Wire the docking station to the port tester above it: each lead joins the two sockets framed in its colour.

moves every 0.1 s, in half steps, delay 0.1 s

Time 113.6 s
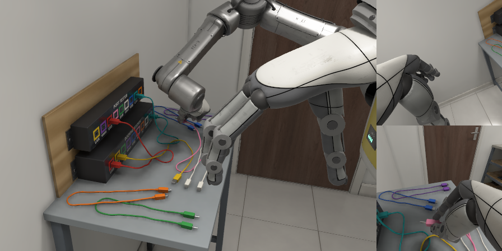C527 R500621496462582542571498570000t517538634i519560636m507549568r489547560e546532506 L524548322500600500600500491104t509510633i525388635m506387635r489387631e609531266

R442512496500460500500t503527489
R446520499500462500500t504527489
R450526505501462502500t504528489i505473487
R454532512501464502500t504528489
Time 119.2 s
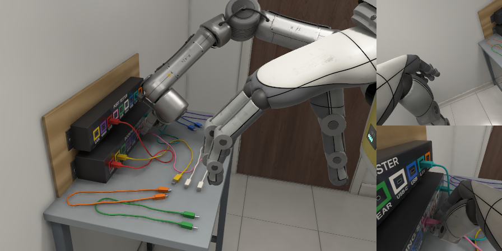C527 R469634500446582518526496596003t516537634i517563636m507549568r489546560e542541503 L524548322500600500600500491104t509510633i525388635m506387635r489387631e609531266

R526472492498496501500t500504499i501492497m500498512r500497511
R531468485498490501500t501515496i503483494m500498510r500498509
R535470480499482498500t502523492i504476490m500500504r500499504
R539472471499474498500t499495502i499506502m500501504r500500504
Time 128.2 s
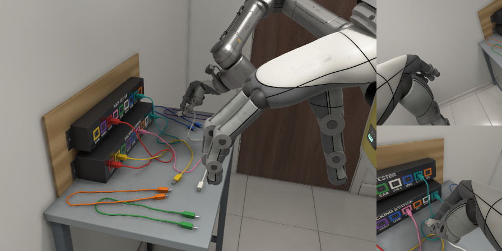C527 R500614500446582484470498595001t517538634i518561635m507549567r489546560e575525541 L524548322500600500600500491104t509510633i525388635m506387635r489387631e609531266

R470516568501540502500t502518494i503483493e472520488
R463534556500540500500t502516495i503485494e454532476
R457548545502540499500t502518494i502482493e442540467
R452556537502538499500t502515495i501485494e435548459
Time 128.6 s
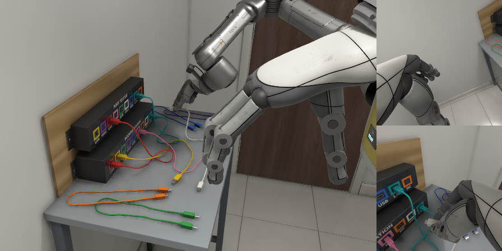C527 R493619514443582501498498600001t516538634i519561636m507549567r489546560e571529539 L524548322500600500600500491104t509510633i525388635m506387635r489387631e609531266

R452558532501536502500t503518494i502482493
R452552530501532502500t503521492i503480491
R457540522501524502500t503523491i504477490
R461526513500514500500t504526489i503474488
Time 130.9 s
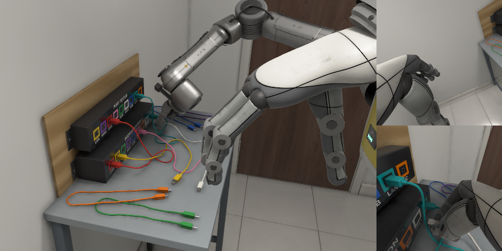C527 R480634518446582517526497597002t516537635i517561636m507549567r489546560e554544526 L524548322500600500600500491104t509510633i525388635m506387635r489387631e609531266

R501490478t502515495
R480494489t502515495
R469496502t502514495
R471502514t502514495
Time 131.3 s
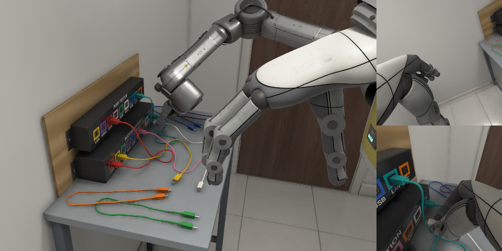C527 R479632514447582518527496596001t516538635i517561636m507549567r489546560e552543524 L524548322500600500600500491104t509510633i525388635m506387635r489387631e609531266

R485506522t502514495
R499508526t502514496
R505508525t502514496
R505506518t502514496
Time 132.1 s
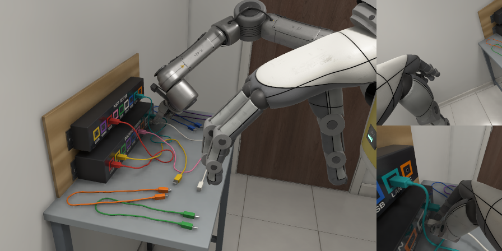C527 R476634520446582518527496596001t516537634i517561636m507549567r489546560e553546525 L524548322500600500600500491104t509510633i525388635m506387635r489387631e609531266

R499498503t502514496
R495496503500502500500t502514496
R492498502t502514496
R490498503t502514496
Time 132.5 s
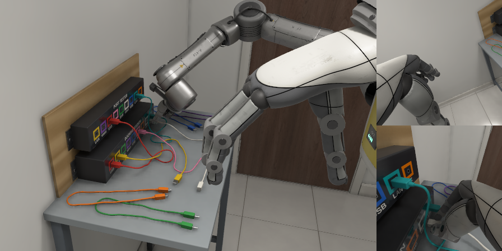C527 R475634520447582519528496596001t516537634i517561636m507549567r489546560e552546525 L524548322500600500600500491104t509510633i525388635m506387635r489387631e609531266

R491498505497500502500t502514496
R494498506490500503500t502514496
R496498505495500503500t502516495i503483494
R495500503506500499500t502519494i504480492
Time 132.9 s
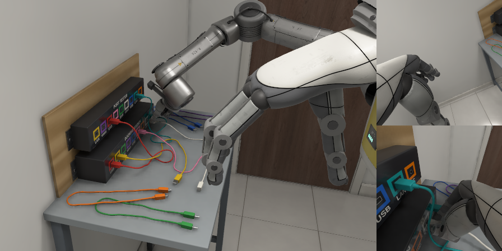C527 R474634520446583516528500596001t516537634i517561636m507549567r489546560e553546526 L524548322500600500600500491104t509510633i525388635m506387635r489387631e609531266

R493502500514500497500t502521493i504478491
Rt503524491i504475489
R496500500504500500500t503526490i503472487
Rt504528488i504470485
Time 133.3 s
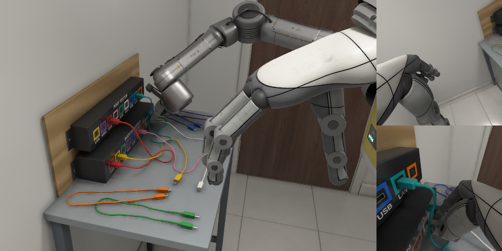C527 R473634520447582521528493596001t516538634i518561636m507549567r489546560e551547523 L524548322500600500600500491104t509510633i525388635m506387635r489387631e609531266

Rt503529488
Rt503529488
Rt505539481i508462478m500500501
Rt506542478i509459475
R498502504497500502500t506542478
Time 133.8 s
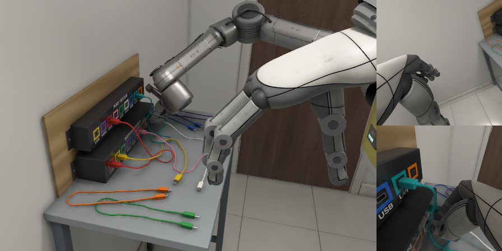C527 R473634520447582522528493596000t517538634i517561636m507549568r489546560e551547523 L524548322500600500600500491104t509510633i525388635m506387635r489387631e609531266

R497502506487500505500t506542477i509458474
R495500507t505542478
R493500504504500500500t505541478
R492502502512500498500t505541478
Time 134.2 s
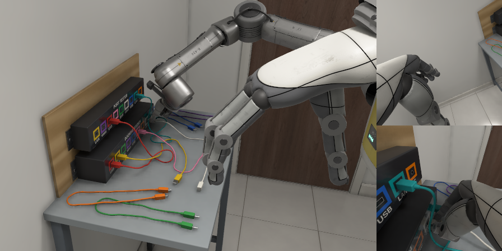C527 R473634521446582517528498596000t517539634i517561636m507549568r489546560e552547525 L524548322500600500600500491104t509510633i525388635m506387635r489387631e609531266

R492504502504500500500t506542478
R493504504494500501500t505541478
R491504505t505541478
R490504506t505541478m500500499
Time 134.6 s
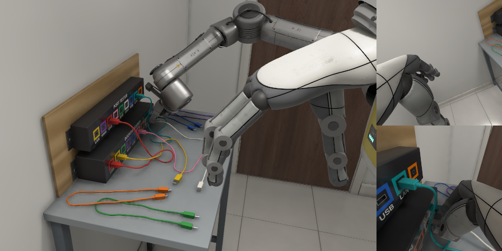C527 R473634520447583519528496596000t517540634i517562636m507549568r489546560e551547524 L524548322500600500600500491104t509510633i525388635m506387635r489387631e609531266

R488506507t505541478
Rt505541478
R491502508t505541478
R489500509t505541478
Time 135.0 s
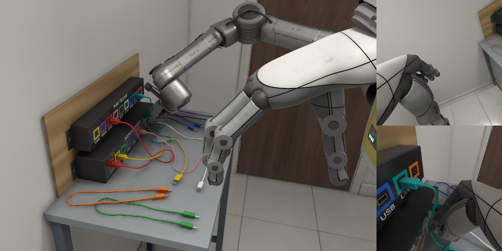C527 R472634520447583519528496596000t517540634i517562636m507549567r489546560e551548523 L524548322500600500600500491104t509510633i525388635m506387635r489387631e609531266

R486502508t506541478
R483502507t506541478
Rt506541478
Rt506541478
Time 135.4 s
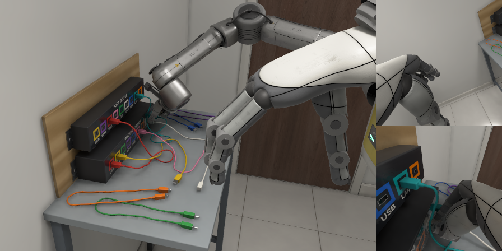C527 R472634521447583519528496596000t517540634i517562636m507549567r489546560e551548523 L524548322500600500600500491104t509510633i525388635m506387635r489387631e609531266

Rt506541478
Rt506541478
R492500507t506541478
R505500501t506541478
R511498499t506541478
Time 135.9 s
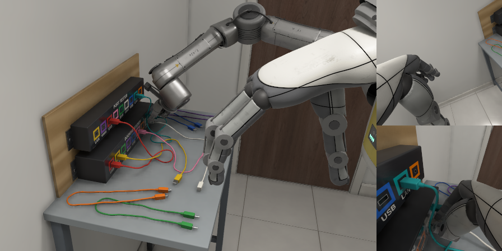C527 R472634521447583519528497596000t517540634i517562636m507549567r489546560e551548523 L524548322500600500600500491104t509510633i525388635m506387635r489387631e608531266

R509498499t505541478
Rt505541478
Rt505541478
Rt505541478
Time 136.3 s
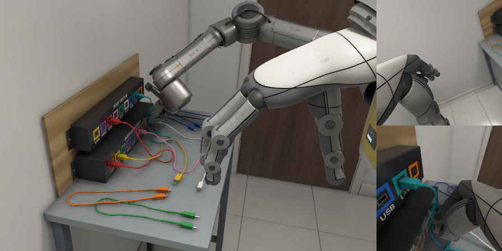C527 R472634520446582519528497596000t517540634i517562636m507549567r489546560e551547524 L524548322500600500600500491104t509510633i525388635m506387635r489387631e609531266

Rt505538480i508459476m500500501r500500501
R501498502t502523490i504474488m500500502r500499504
R503496501t500502498i501496497m500499506r500499507
R511492499t499494500i498506499m500499507r500498509
R516484496t500499500i498501499m500500506r500498507
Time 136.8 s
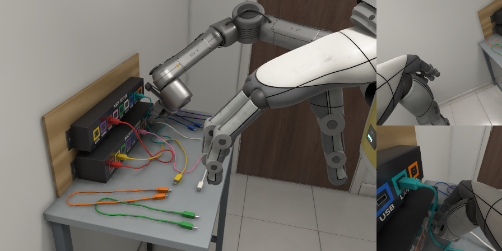C527 R472634520447582519528497596000t517539634i519562636m507548570r489545564e551547524 L524548322500600500600500491104t509510633i525388635m506387635r489387631e609531266

R524472493500502500500t499497501i498503500m500501504
R527464491498506501500t499495500i499505500m500500502e506472499
R528460489499514503500t498492500i499509500m500500502r500500501e504474495
R529460486499522505500m500500502e497486490
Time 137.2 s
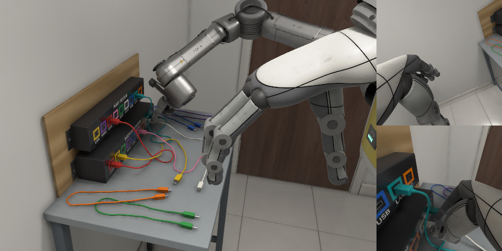C527 R476630519447582519530497595007t516535634i517566635m507548577r489543571e553543525 L524548322500600500600500491104t509510633i525388635m506387635r489387631e609531266

R530462483500530507500i500504500e494488485
R530464483499536510500m500499501
R530464483499538510500m500499501
R531462482499538510500
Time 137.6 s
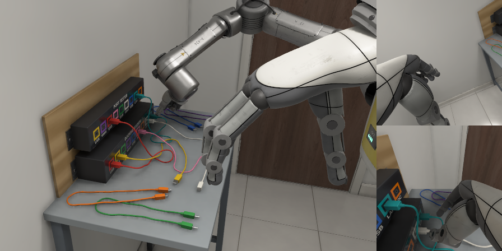C527 R482622516447580529548500588016t515528634i516573635m507548579r489544572e553539523 L524548322500600500600500491104t509510633i525388635m506387635r489387631e609531266

R531464482499538510500m500499501
R530464483499538510500e489490476
R527466482499538510500e487478466
R524468477498538508500e485472458
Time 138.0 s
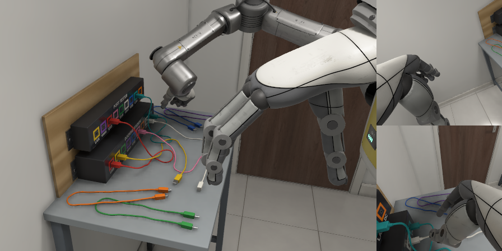C527 R488614513451576542569505572016t515528634i516573635m507547580r489544572e551537520 L524548322500600500600500491104t509510633i525388635m506387635r489387631e609531266

R520474470497540506500e482478453
R515480466494540506500e478488450
R509486460493540504500e478496450
R507490459495538503500e476500447
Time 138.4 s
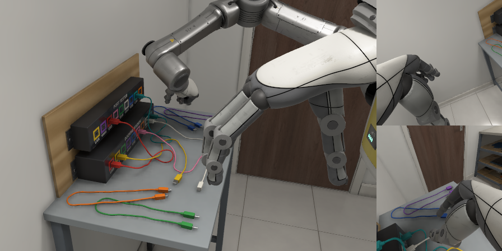C527 R493609507460575553586511550016t515528634i516573635m507547580r489544572e549532511 L524548322500600500600500491104t509510633i525388635m506387635r489387631e609531266

R503494457494538501500e476510449
R503496457492538502500e477520460
R505498456492538502500
R506498458492538502500
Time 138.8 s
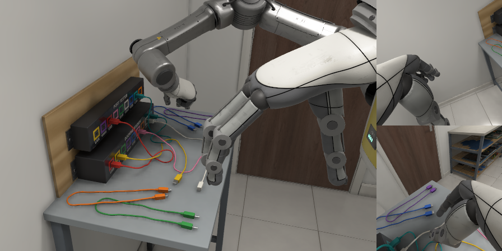C527 R494607498474577559596514524016t515528634i516573635m507547580r489544572e544533502 L524548322500600500600500491104t509510633i525388635m506387635r489387631e609531266

R504500459492538502500e483522466
R505502460492538502500e485518465
R504502459493536504500
R504504459493536504500
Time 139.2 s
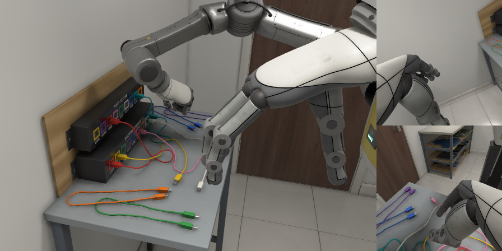C527 R495607489490580560599516496016t515528634i516573635m507547580r489544572e541536496 L524548322500600500600500491104t509510633i525388635m506387635r489387631e609531266

R505504460494538501500
R506504462494538501500
R506504462492538502500
R505504460492538502500
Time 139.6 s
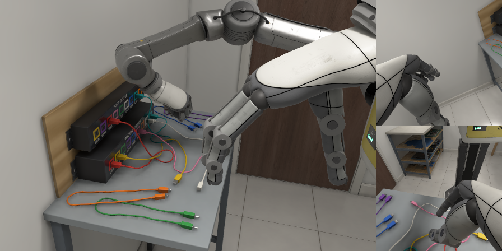C527 R496609480504582557594516469016t515528634i516573635m507547580r489544572e539542493 L524548322500600500600500491104t509510633i525388635m506387635r489387631e609531266

R505506460492536502500
R506508462493536504500
R506508462493538504500
R506508462492540502500
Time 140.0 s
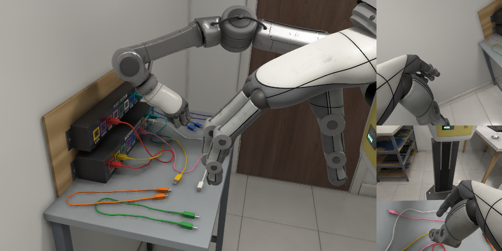C527 R497610471517585550582516445016t515528634i516573635m507547580r489544572e538547493 L524548322500600500600500491104t509510633i525388635m506387635r489387631e609531266

R506510462492538502500
R505510465493538500500
R505510465493538500500
R502510464493538500500
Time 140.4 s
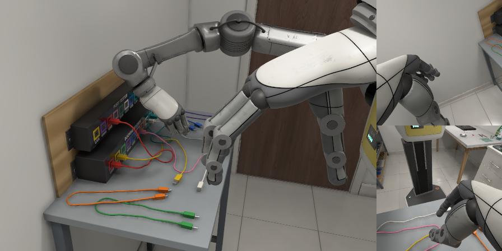C527 R498612462529587540563513424016t515528634i516573635m507547580r489544572e538551496 L524548322500600500600500491104t509510633i525388635m506387635r489387631e609531266

R501512465492538498500
R502512467491538496500
R500514468492538498500
R500516468494538497500
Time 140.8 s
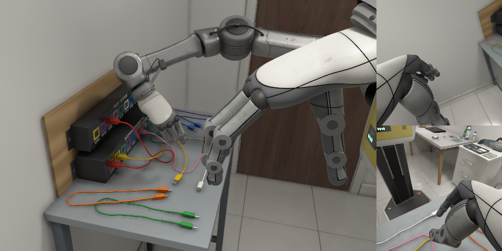C527 R498614453540588526541508409016t515528634i516573635m507547580r489544572e539555499 L524548322500600500600500491104t509510633i525388635m506387635r489387631e609531266

R502516467494538497500
R503518468494540497500
R503518468494540497500
R502520471494540497500
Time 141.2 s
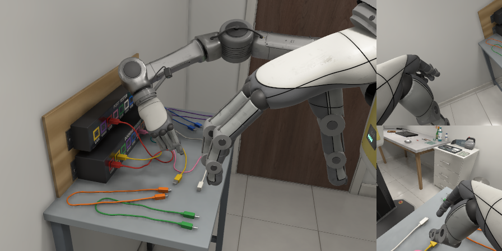C527 R498618446548587511515504401016t515528634i516573635m507547580r489544572e540558504 L524548322500600500600500491104t509510633i525388635m506387635r489387631e609531266

R498522473495538496500
R493524479495538496500
R488526486496538498500
R479528496496538498500
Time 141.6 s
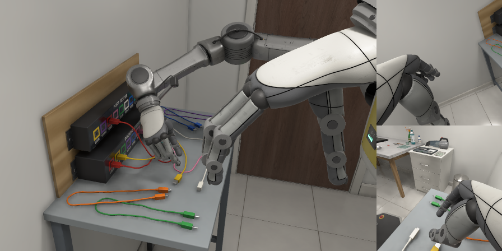C527 R497622439552585494487501401016t515528634i516573635m507547580r489544572e542561510 L524548322500600500600500491104t509510633i525388635m506387635r489387631e609531266

R472530504495538496500
R468532509495538496500
R467532510498534497500
R467530507499526498500
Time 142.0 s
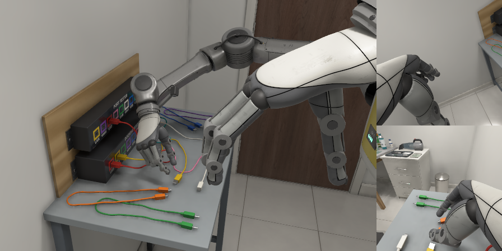C527 R491629438551583478461500408016t515528634i516573635m507547580r489544572e544566515 L524548322500600500600500491104t509510633i525388635m506387635r489387631e609531266

R471530505499516498500
R476524502500508500500
R485516502
R492508502499502503500
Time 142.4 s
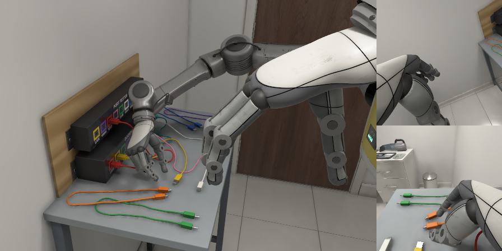C527 R484635439550582471449500414016t515528634i516573635m507547580r489544572e544571513 L524548322500600500600500491104t509510633i525388635m506387635r489387631e609531266

R499504503
hold
R504498502500500500500
hold
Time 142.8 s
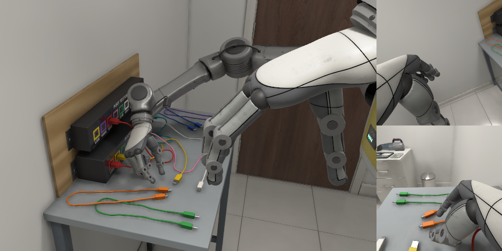C527 R483636439548582470448499414016t515528634i516573635m507547580r489544572e544573512 L524548322500600500600500491104t509510633i525388635m506387635r489387631e609531266

R502498499501498502500t501503500i500498500
R501500497502494503500t500506499i500495499r500500499
R499504494503486505500t500501500i499500500r500500499
R496510489506478510500t500501500i500499500r500499500
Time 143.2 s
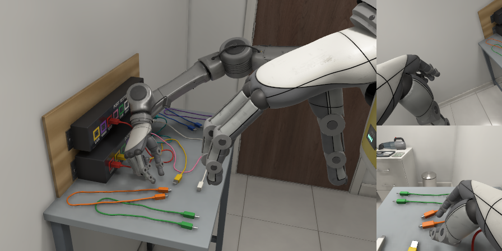C527 R483637438548583472451500413011t515532634i516570635m507547580r489544571e543573511 L524548322500600500600500491104t509510633i525388635m506387635r489387631e609531266

R497514483507474512500t501510498i502490498m500500498r500500499
R501518486507476512500t500499500i500500501m499500500r500500501
R506520490505482509500t500504499i500497499r500501500
R512518493t499494501i499505501r500500501
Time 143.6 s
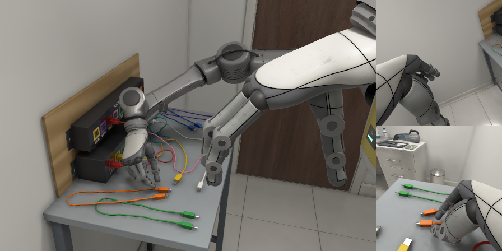C527 R482640436545588484466500406006t516535633i517567635m507547579r489543571e540574503 L524548322500600500600500491104t509510633i525388635m506387635r489387631e609531266

R518514495
R521506497
R519500496498500501500
R515498498
